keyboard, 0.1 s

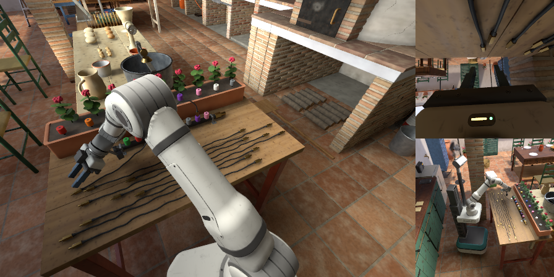R -473 575 365, -63 57 -52, 64 1 -77, 42. Base. Camera 1446, 0 71 70, 100 0 0

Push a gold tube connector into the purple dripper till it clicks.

> f1
